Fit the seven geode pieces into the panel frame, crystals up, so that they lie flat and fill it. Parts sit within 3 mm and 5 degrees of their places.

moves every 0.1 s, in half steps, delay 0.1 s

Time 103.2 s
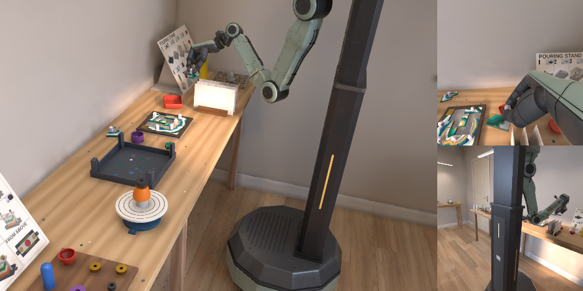C530 R474672721469582452416500554002t520540648i521570650m508553577r487550568e571673684

R444566416500476500500
R446570418500478502500
R448570421500482502500
R452568429500486502500
R460562439500490502500
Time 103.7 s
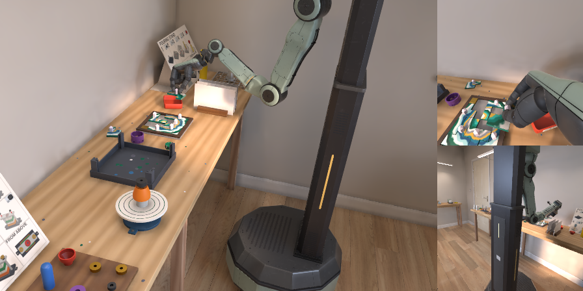C530 R461688700480582447407500536002t520540648i521570650m508553577r487550568e570673679

R467554451500494502500
R475542465500496500500
R485530476
R490518486
R496508494
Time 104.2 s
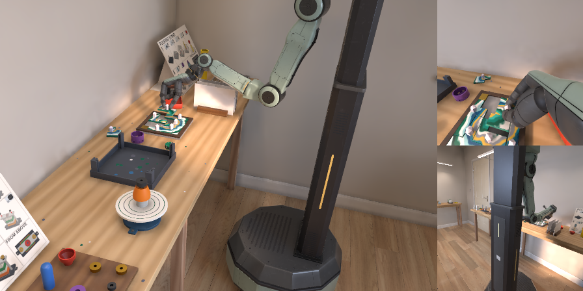C530 R453701688483582446405501530002t520540648i521570650m508553577r487550568e568673676

hold
hold
hold
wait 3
R500504500500498500500
R498508502498496500500
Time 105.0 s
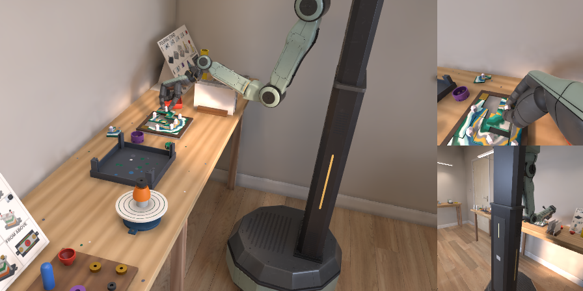C530 R452702687483582446405500530002t520540648i521570650m508553577r487550568e568674676

R498518502
R498528500500498500500
R500528498
R500522500
R500518500
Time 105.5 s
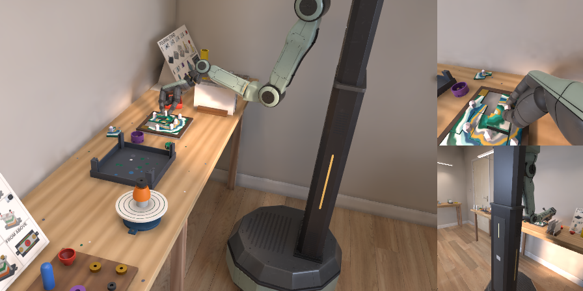C530 R452708687484582445404501528002t520540648i521570650m508553577r487550568e568673676

R502514500
R500510500
R500508500
R500508500
R502506500
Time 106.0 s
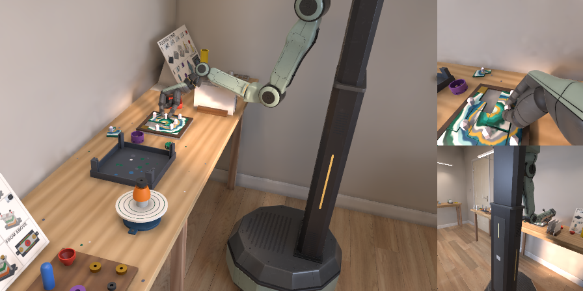C530 R452712687484582445404500528002t520540648i521570650m508553577r487550568e568673676

hold
R500500500
hold
hold
R500500500
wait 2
Rt500504499i500496499
Rt500499500i500499500
Ri500501500
Rt500499500
Ri500501500
Rt500499500i500501500
Rt500495500i499506500m500500501r500500501
Rt500494500i499507500m500499506r500499505
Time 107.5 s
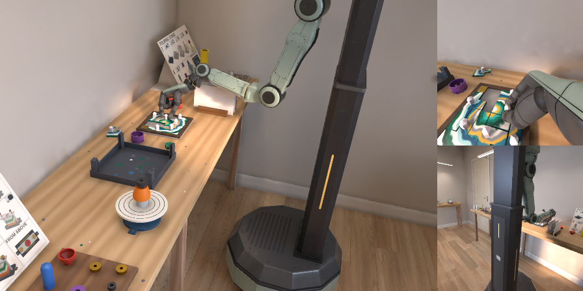C530 R452712687484582445404500528005t519538649i521572650m508553577r487550568e568674676

Rt500497500i499505500m500499505r500498507
Rm500497506r500498508
Rm500498505r500499506
hold
Rm500500503
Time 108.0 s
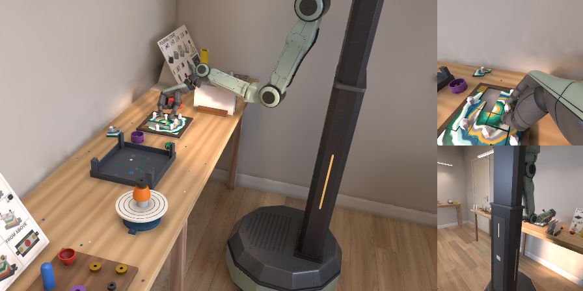C530 R452712687484582445404500528011t519534649i520578650m508550585r487548578e568674676

Rm500501502r500500501
hold
R500494500m499501502
R500482500m499501502
R498472500
R494468498m500501501
R472474485498504502500
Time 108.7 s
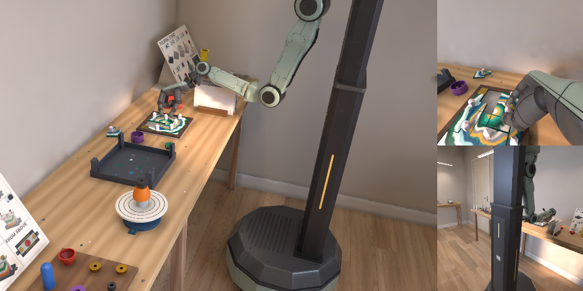C530 R452709687484582445404500528011t519534649i520578650m508552589r487548580e568673676

R439484468496510502500
R415494458494512502500
R403498453494514502500
R399496455494514504500
R397492457494514506500
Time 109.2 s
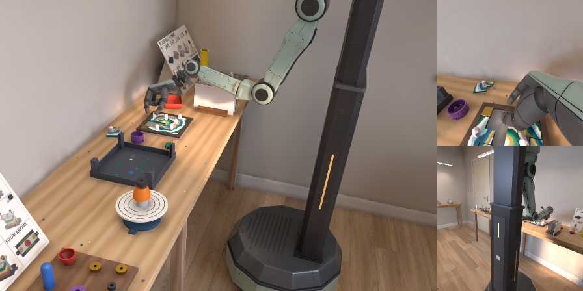C530 R434705679479579443407501536012t519534649i520578650m508552590r487548580e557670676

R401490461494512504500
R411488466494512504500
R427492474496510504500
R451500481498508504500
R474502487
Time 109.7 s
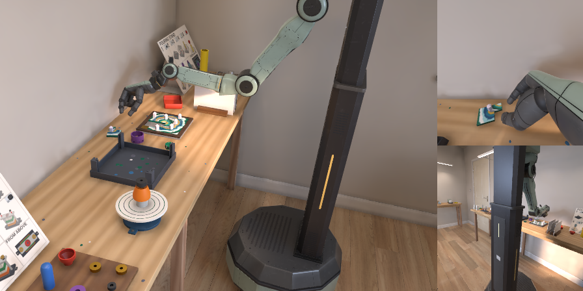C530 R409702668471575441411501545012t519534649i520578650m508552590r487548580e539662675

R490504494
R496502498500502502500
hold
hold
hold
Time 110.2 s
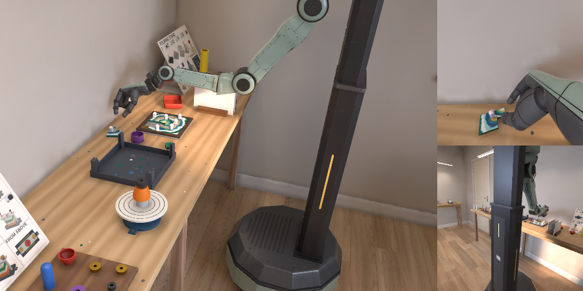C530 R405703666468574441412500547012t519534649i520578650m508552590r487548580e536660674

hold
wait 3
R496506494
R492512488
R487520478
R483526470
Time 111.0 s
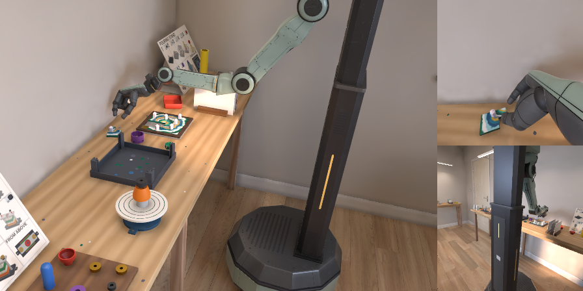C530 R404705664468574441412500547012t519534649i520578650m508552590r487548580e535660674

R481530463
R481530461
R483526468
R487522474
R491514482
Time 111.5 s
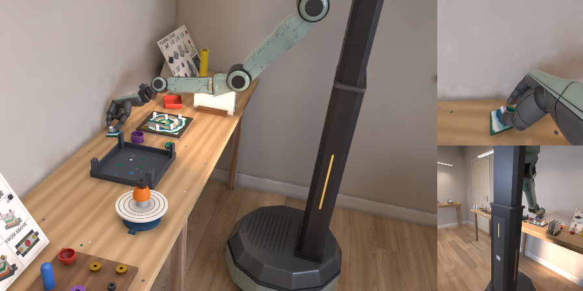C530 R399713655468574441412500547012t519534649i520578650m508552590r487548580e530656670

R494510488
hold
hold
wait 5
Rt500503500i501495500
Rt500505500i501494500
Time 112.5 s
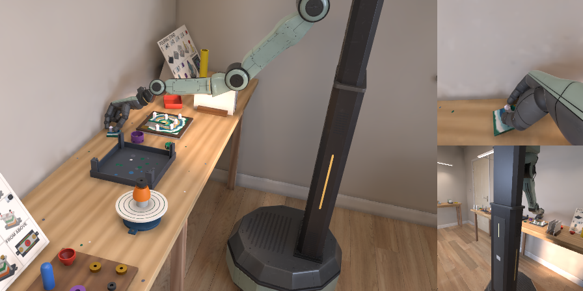C530 R398714653468574441412500547011t519534649i520578650m508552590r487548580e527654669

Rt500505500i501493500
Rt500504500i500494500
Rt500504500i501494500
Rt500501500i500497499
Rt500505499i501494498m500500498r500500499
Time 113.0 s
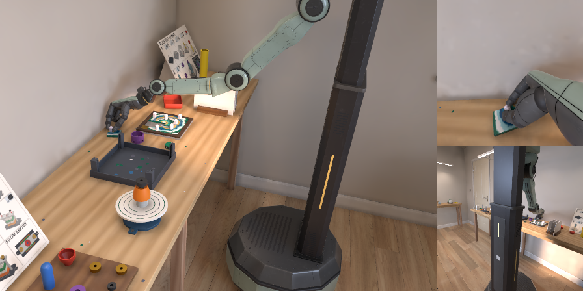C530 R398714653468574441412500547003t520539649i521570651m508552590r487548580e527654669

Rt501507497i501493497m500499496r500500496
R500492500
R500478500t500508498i501492498m500500496r500500496
R504468504500502500500m500500496r500500497
R512462512500506500500t501508498m500500496r500500497
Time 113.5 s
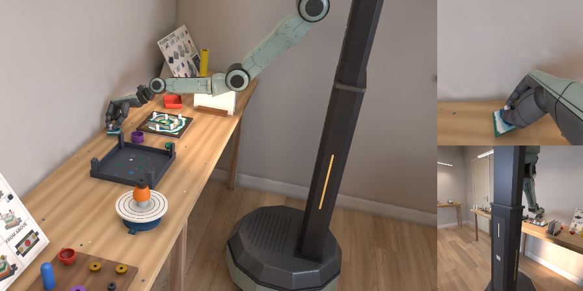C530 R398711653468574441412500548001t519540648i521569650m508552585r487548575e528655669

R525464527500514498500t502508498m500500496r500501497
R541466541500522498500
R551468549500528500500m500500497r500501497
R560470558500536500500
R568472562500542500500m500501497r500501498
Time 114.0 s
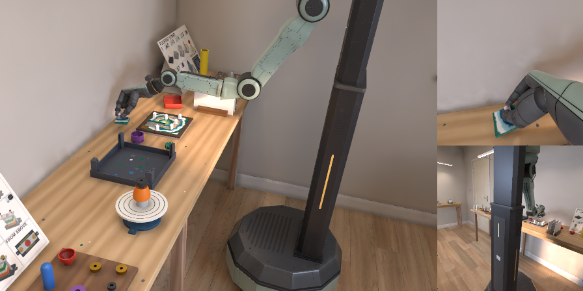C530 R407702664457574449423500564001t519540649i521569651m508552579r487549570e541663669

R570478556500546500500
R567484546500548500500m500502498r500502499
R559488536500550500500
R551492525500550498500
R546498515500552498500
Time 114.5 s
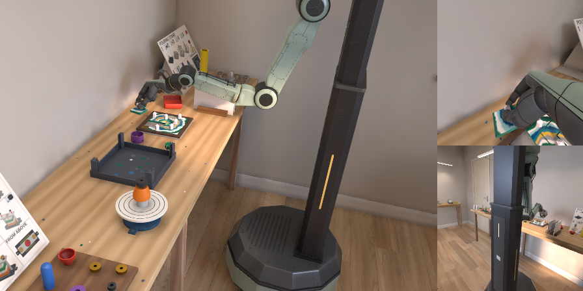C530 R425696678439574473459500591002t519540649i521569651m508554576r487551568e559672666

R540502507502552498500
R534502497502554498500
R528504489500554500500
R522506483500554500500
R519508479500554498500
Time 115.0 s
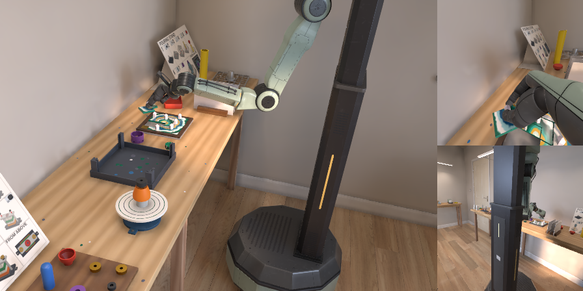C530 R435696680433574506509501600002t519540649i521569651m508554576r487552568e559671660

R515508472500554496500
R513510470500554496500
R511512472500552498500
R511512474500548498500
R513514480500540498500
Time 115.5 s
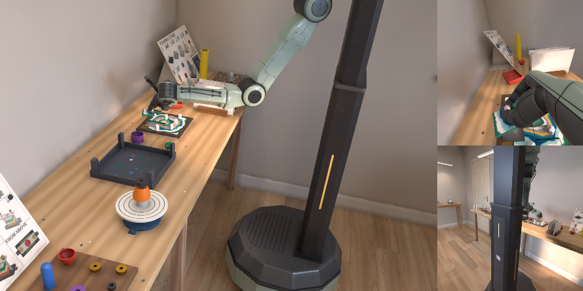C530 R439699675444574538556500583002t519540649i521569651m508554576r487552568e541663650

R512514486500532498500
R512514494498522498500
R510510500498514498500
R506506502
hold
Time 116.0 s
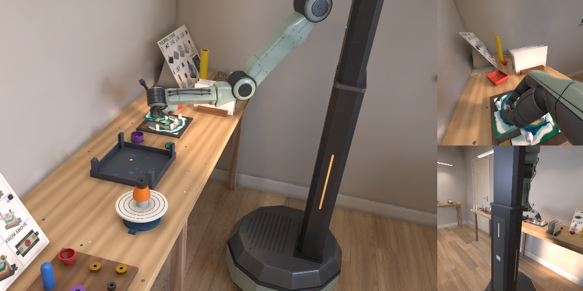C530 R443702673455574550574500567002t519540649i521569651m508554576r487552568e530655646

hold
hold
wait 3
R502504498500504502500
R502510498500506504500
R502520498500504504500
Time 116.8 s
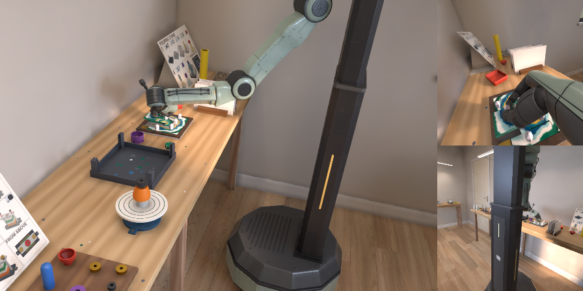C530 R443703673455574550575501566002t519540649i521569651m508554576r487552568e530654646

R502526500
R502526500
R502524500
R500518500
R500514500
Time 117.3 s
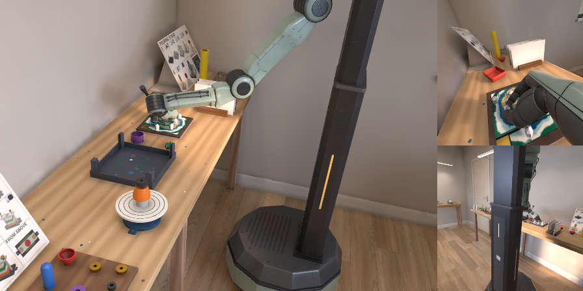C530 R444710673455573551576501565002t519540649i521569651m508554576r487552568e529653645

R500510500
R500508500
R500506500
R500506500t503508498
hold
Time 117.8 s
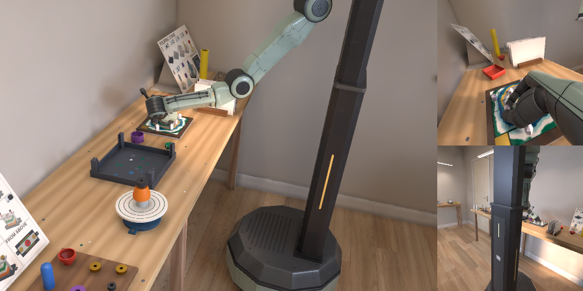C530 R443712673455573551576502565002t519540649i521569651m508554576r487552568e528652645

hold
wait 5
Rt501504499i501496499
Rt499500500i500499500
Rt500499500i500501500
hold
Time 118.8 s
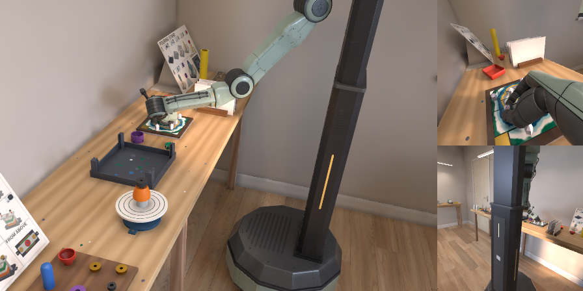C530 R443712673455573551576502565003t519539649i522569651m508554576r487552568e528652645

Rt501499500i500501500
Ri500502500
Rt500495500i499506500m500500501r500500501
Rt500494500i499508499m500501504r500498505
Rt500496500m500498508r500497508
Rt500499500i499503500m500496507r500498508
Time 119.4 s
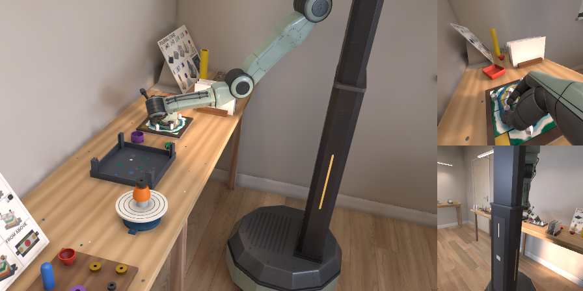C530 R443713673455573551576502565013t520533649i521576650m508555579r487550572e528652645

Rt500502500m500499507r500499506
Rm500500505
Rm500500503
Rm500500502
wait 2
R500486500t500497500i500502500
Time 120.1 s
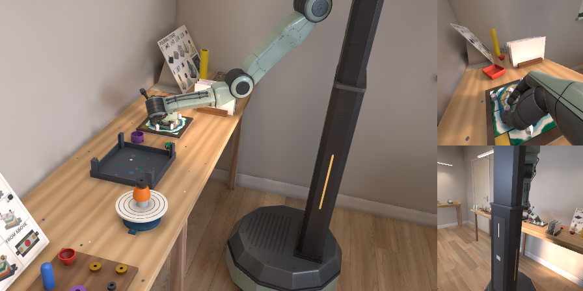C530 R443713673455573551576502565011t520534649i520578651m508552589r487548579e528652645

R500472502t500494500i500505500
R506466504t500491500i499509500
R516466510502496500500t500491500i499509500
R528470517502492500500
R537472523502490500500
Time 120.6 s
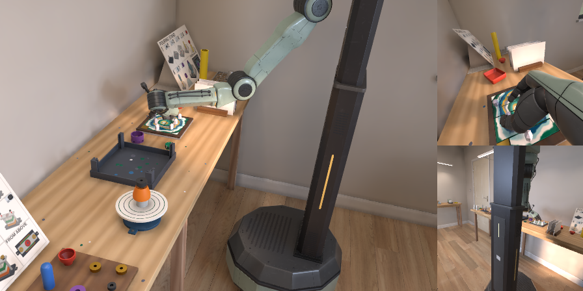C530 R445706674454573550575502566024t520526649i520587651m508552589r487548579e532656646

R543474527502488502500
R549474529502486502500i500501499
R553474531504484500500
R557470536504482500500
R561468538504482502500
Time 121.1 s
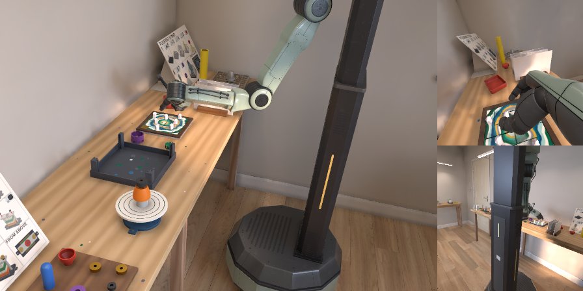C530 R457698681447573544566501575029t519523649i520590650m508552589r487548579e551668653

R561466538504482502500
R553468533504484500500
R541474527504488500500
R529484519502492502500
R518490510502494502500
